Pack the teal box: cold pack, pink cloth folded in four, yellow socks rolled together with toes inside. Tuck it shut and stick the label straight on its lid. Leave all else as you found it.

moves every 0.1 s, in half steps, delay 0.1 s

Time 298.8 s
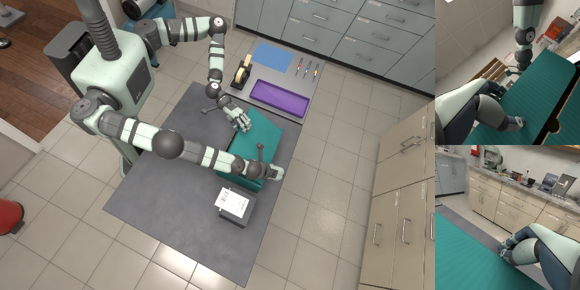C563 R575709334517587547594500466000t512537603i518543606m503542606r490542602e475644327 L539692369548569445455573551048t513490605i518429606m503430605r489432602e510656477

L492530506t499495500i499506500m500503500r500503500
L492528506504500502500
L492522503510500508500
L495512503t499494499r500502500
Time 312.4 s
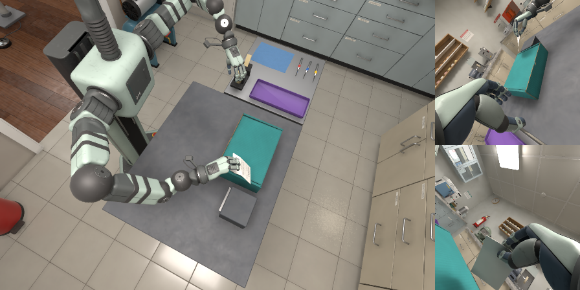C563 R532679328580555524553417517000t513533603i518542604m504542605r490537601e435630292 L531676428509598485449518584047t513490605i518431605m503430605r489430602e483640515

R550506589503522490500
R550506589501520492500
R549510583501518492500
R543514575503516493500
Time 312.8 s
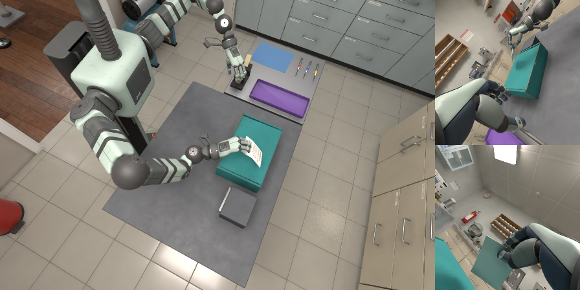C563 R544681347586550512549413508000t513533603i518542604m504542605r490537601e454636301 L531676428509598485449518584047t513490605i518431605m503430605r489430602e483640515

R529520555502512496500
R514520534
R503514515
hold
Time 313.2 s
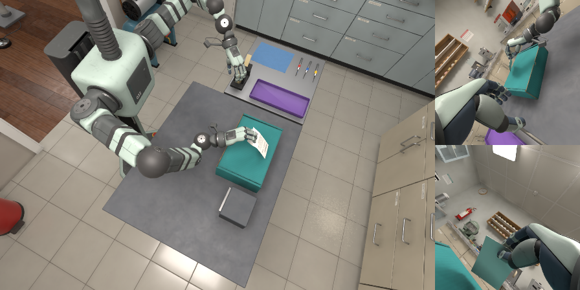C563 R550685358588548507547412504000t513533603i518542604m504542605r490537601e466644311 L531676428509598485449518584047t513490605i518431605m503430605r489430602e483640515

hold
R497498500
R497500500
R493512500
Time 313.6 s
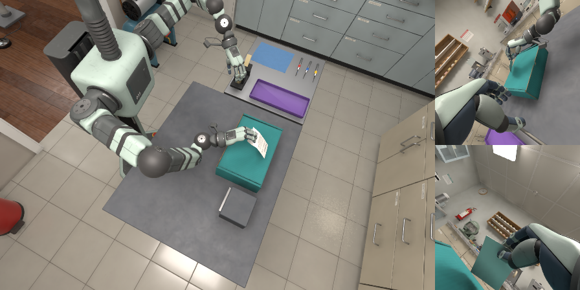C563 R550685358588547507547412504000t513533603i518542604m504542605r490537601e467645312 L531675428509598485449518584047t513490605i518431605m503430605r489430602e483640515

R488526501
R482532505
R477532509500500503500e503536498
R477532509499500513500e494516487
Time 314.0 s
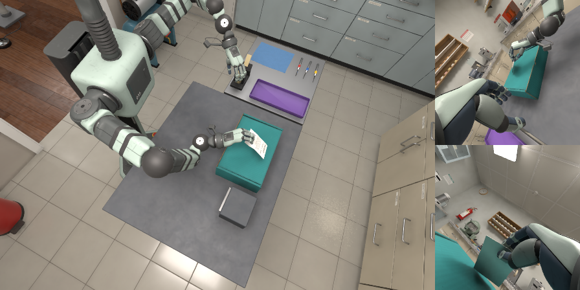C563 R548690359588548507548412504000t513533603i518542604m504542605r490537601e468648313 L531676428509598485449518584047t513490605i518431605m503430605r489430602e483640515

R479530508498500521500
R481526508497500524500
R483524507498500526500t500507498i499496499m500497499
R492514506498500528500t500502499i500498499m500499499
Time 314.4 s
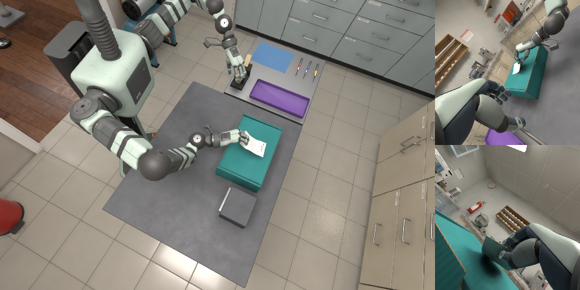C563 R544697361580560506560420505000t513533603i518542604m504542605r490537601e467648311 L531676428509598485449518584047t513490605i518431605m503430605r489430602e483640515

R498506504496498529500t500499500i500500499m500501500
R500500500496498529500i500501500r500501500
R502500499497500531500i499500500
R503502498497500534500i500501500
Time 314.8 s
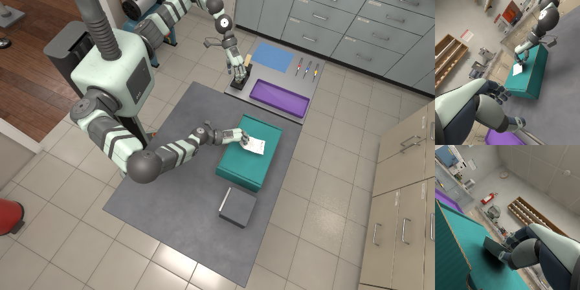C563 R544699361565576505575435506000t513532603i518543605m504543605r490538601e461641307 L531676428509598485449518584047t513490605i518431605m503430605r489430602e483640515

R504502495497500534500t500499500m500501500r500502500
R504504495495500535500t500495500i501505500m500505500r500505500
R503504498495500535500t500497500i500504500m500503500r500504500
R504504499497500534500t500493500i500506500m500506500r500506501
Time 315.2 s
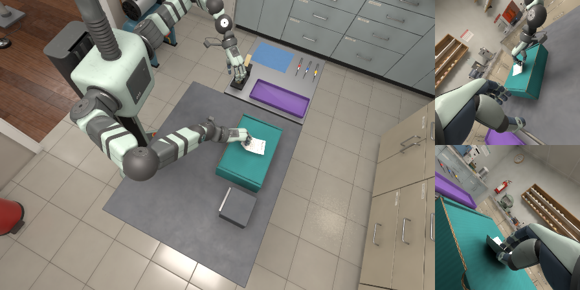C563 R545700361545589504589455508003t513529603i518546604m504545605r490541601e460636307 L531676428509598485449518584047t513490605i518431605m503430605r489430602e483640515

R504502499496500532500m500505500r500506501e517486527
R503502498496500532500t500491501i500506501m500508500r500507500
R502504499496500532500t500493501m500505500r500508500
R504504499496500532500t500490501i500506501m500506501r499510500
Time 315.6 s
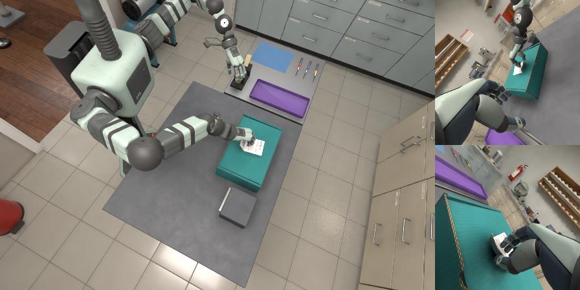C563 R545701361522597502597478508017t513522604i518552605m504552605r490548601e463632313 L531676428509598485449518584047t513490605i518431605m503430605r489430602e483640515

R504504499496500532500i500503500m500503500r499507501
R504504499499500533500t500491500i500506500m500505500r499507501
R504504499499500533500t500495500i500503500m500503500r500503500
R504504499497500531500t501494499i500505500m500505500r500505500
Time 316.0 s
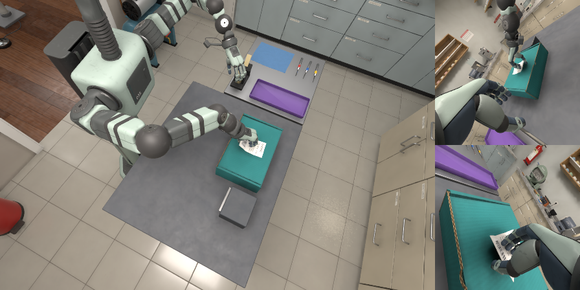C563 R546702361498600500600502508033t512512604i518558605m504558605r489558602e468629321 L531676428509598485449518584047t513490605i518431605m503430605r489430602e483640515

R503504500497500527500
R500502500497500517500t500494499i500506500m500506500r500507500
R494500499499500506500r500505500
Rt500499501i500508500m500507500r500506500
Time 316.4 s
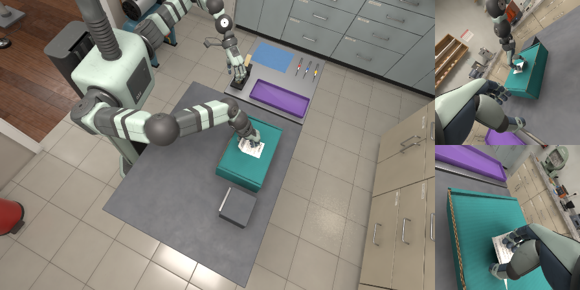C563 R547703361482598498598518508043t513507604i518562605m504563605r489564602e472630330 L531676428509598485449518584047t513490605i518431605m503430605r489430602e483640515

R490498497500500497500i499508500m499507500r500504500
R490500497t500500501i499510500m499509500r500506500
R490500497502500496500t499500500i499508500r500504500
R489500498501500494500t500497500i500510499m500507500r500506500
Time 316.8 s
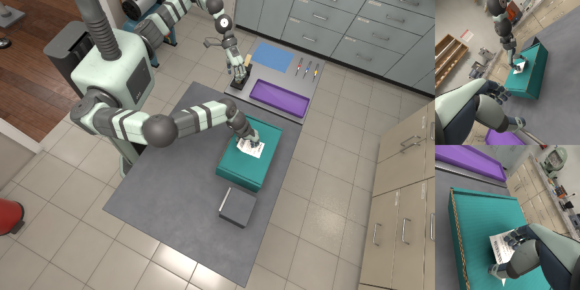C563 R545703361484599498598516508052t513506605i517570605m503571605r489570602e471629328 L531675428509598485449518584047t513490605i518431605m503430605r489430602e483640515

R487500499t500498500r500503500
R487500499500500497500t500495500i500509499m501507500r500505500
R487500499500500497500t500497500i500500501r500502500
R489500498500500497500t500495500i500500501m501507500r500505500
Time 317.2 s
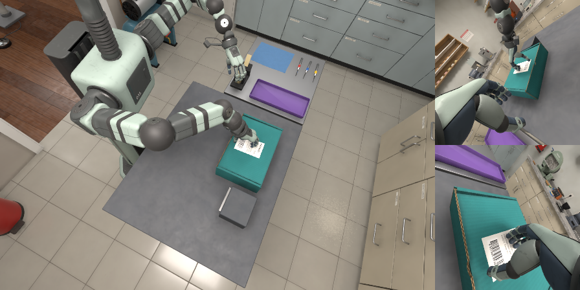C563 R543703361487599499599513508064t513502605i517581604m503577605r489575602e470628326 L531676428509598485449518584047t513490605i518431605m503430605r489430602e483640515

R492500499500500497500i500497501r500503500
R494500499t500494500i500502500m500507500r500506500
R496498498500500497500t500497500i500502500r500503500
R498486497501500492500t500495500i500505500m500508500r500505500
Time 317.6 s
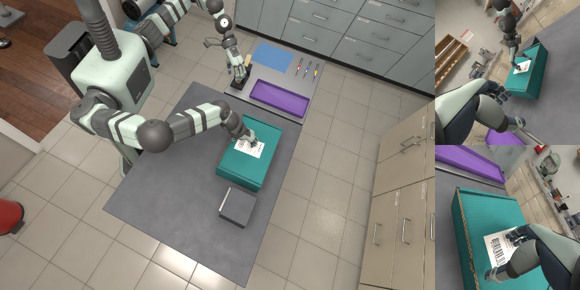C563 R542703361488599499599512508072t513497605i517580605m504583605r489581602e469628324 L531676428509598485449518584047t513490605i518431605m503430605r489430602e483640515

R505476497501502484500t500499500i500502500m500504500r500502500
R528476488501512484500m500498500
R548486481500520490500t500502500i500498500m500497500r500499500e517514520
R546504482501518494500t500504500i500497500m500494500r500497500
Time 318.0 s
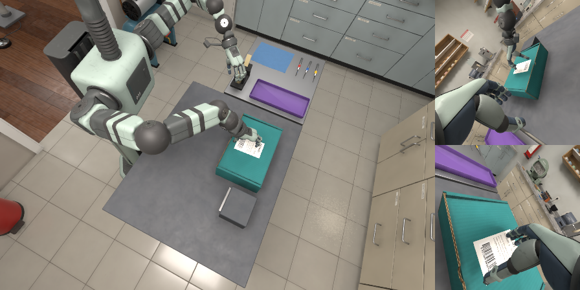C563 R547699359498600500600502502077t513495605i517583605m504587605r489583602e468627322 L531675428509598485449518584047t513490605i518431605m503430605r489430602e483640515

R534518489499510496500m500494501
R517526493t500503500i500498500m500498500
R504524495t500500499i501500500m500499500
R496516498500498500500t500502500i500499500m500499500
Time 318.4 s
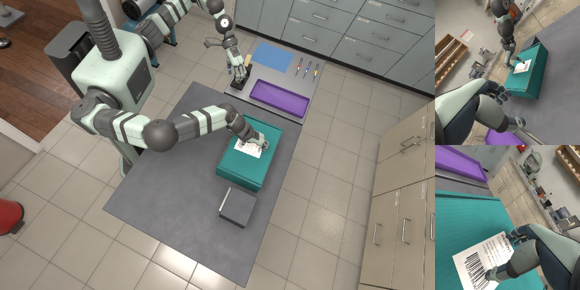C563 R553703357500600500600500496069t513499605i517580605m504582605r489581602e471631326 L531676428509598485449518584047t513490605i518431605m503430605r489430602e483640515

Rt500499500i500501500
Rm500498501
Rt500499500m500497501
R494502499
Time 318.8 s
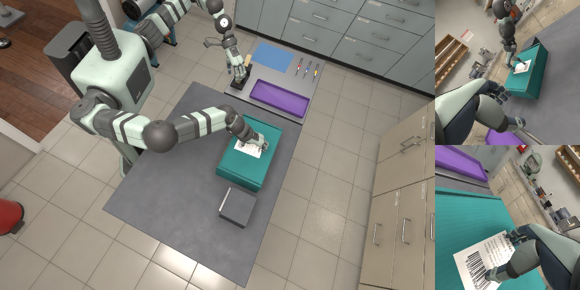C563 R553704357501600499600499496071t513498605i517580605m503582605r489580602e472632326 L531675428509598485449518584047t513490605i518431605m503430605r489430602e483640515

R488496504500502500500t500504500i500498500m500498500
R479490508500504497500t500509501i500496501m500497500
R475496510501504494500t500510501i500494501m500497500
R476508512501502494500t500497500i500501500m500499500
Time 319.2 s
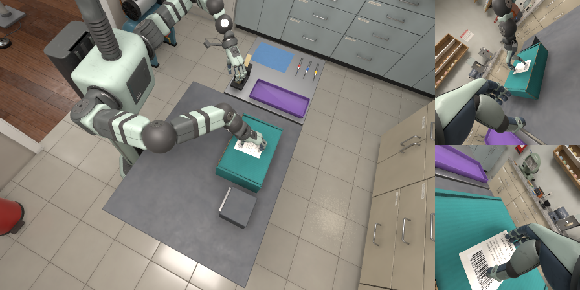C563 R551703358502600499600498495063t513503605i517578606m503580605r489580602e471631325 L531676428509598485449518584047t513490605i518431605m503430605r489430602e483640515

R485510506i500503499m500501500
R494504502500500497500m500501500
Rt500496499
Rt500497499
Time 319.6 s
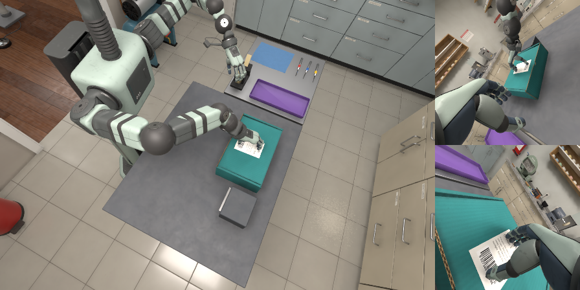C563 R549704360505600500600495494067t512500605i517580605m503580605r489580602e470631324 L531676428509598485449518584047t513490605i518431605m503430605r489430602e483640515

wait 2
R496500498t501500500
Rt500501500
R496490498
R496472498
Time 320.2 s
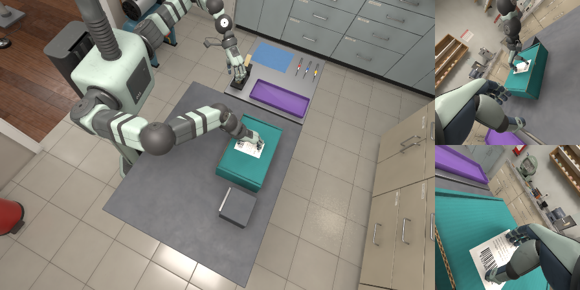C563 R549704360505600500600495494070t512498604i517580605m504580605r489580602e470631323 L531676428509598485449518584047t513490605i518431605m503430605r489430602e483640515

R488452494500498500500
R471440484499494498500
R447442469500492497500e453472447
R423452456501488494500
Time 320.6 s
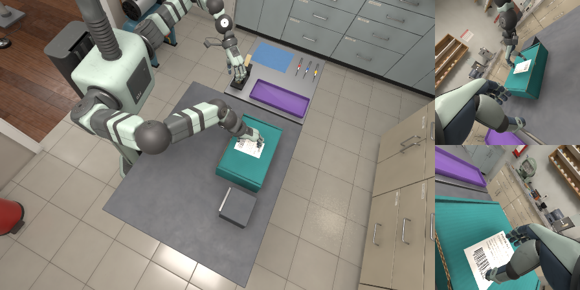C563 R547696358505600499600495496069t512499604i517580605m504580605r489580602e466626321 L531676428509598485449518584047t513490605i518431605m503430605r489430602e483640515

R410464448501484494500
R406468446501484494500
R406468449501484494500
R406470449501484494500
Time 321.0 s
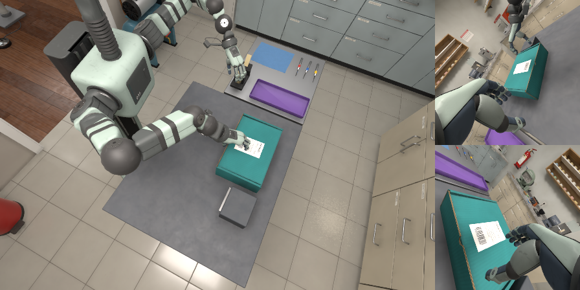C563 R529688349509600501599491506069t512499604i517580605m504580605r489580602e449622304 L531675428509598485449518584047t513490605i518431605m503430605r489430602e483640515

R407470448501484494500
R407470448499484496500
R410468448499484496500
R411470450499486496500
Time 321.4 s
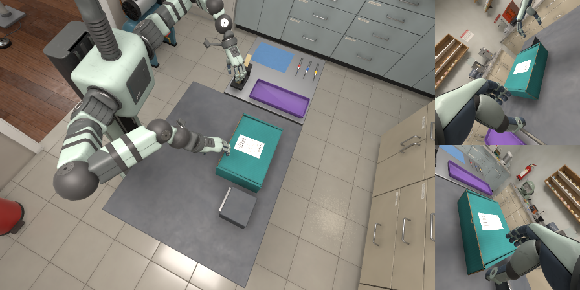C563 R510681338514599503597486518069t512499604i517580605m504580605r489580602e426626290 L531676428509598485449518584047t513490605i518431605m503430605r489430602e483640515

R423474456501488494500
R441480468500490497500
R465488481500494500500
hold
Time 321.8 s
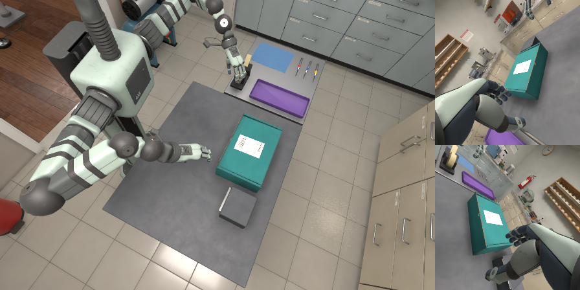C563 R494676329517598505595482527069t512499604i517580605m504580605r489580602e405636284 L531675428509598485449518584047t513490605i518431605m503430605r489430602e483640515

hold
R500498500500500500500
hold
hold
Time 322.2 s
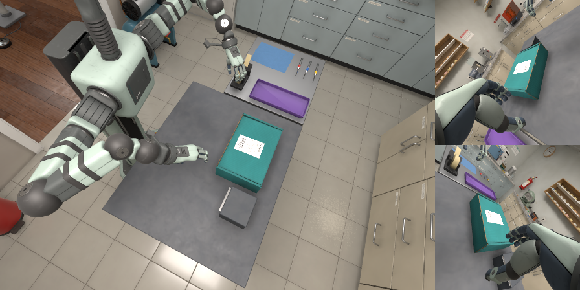C563 R493676328516599505595483528069t512499604i517580605m504580605r489580602e403638284 L531676428509598485449518584047t513490605i518431605m503430605r489430602e483640515

hold
R498500501
hold
hold
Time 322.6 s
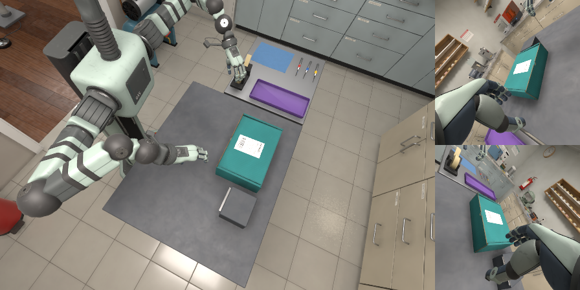C563 R492676328517598505595483528069t512499604i517580605m504580605r489580602e403638284 L531675428509598485449518584047t513490605i518431605m503430605r489430602e483640515

hold
hold
hold
hold
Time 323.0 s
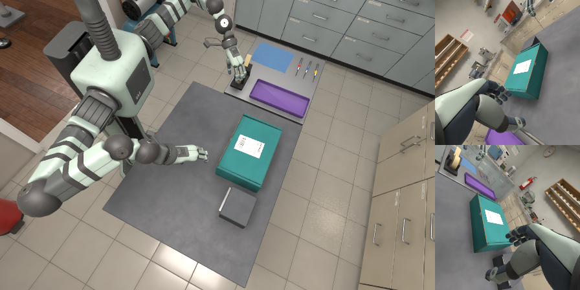C563 R492676328517598505595483528069t512499604i517580605m504580605r489580602e403638284 L531675428509598485449518584047t513490605i518431605m503430605r489430602e483640515

hold
hold
hold
hold
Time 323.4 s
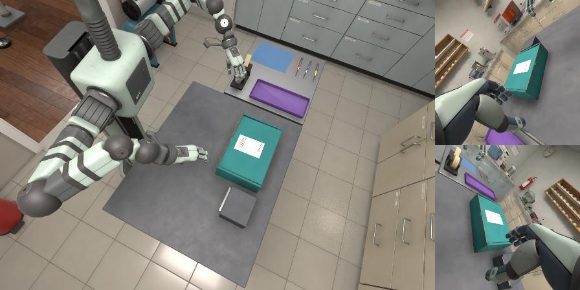C563 R492676328517598505595483528069t512499604i517580605m504580605r489580602e403638284 L531675428509598485449518584047t513490605i518431605m503430605r489430602e483640515

done
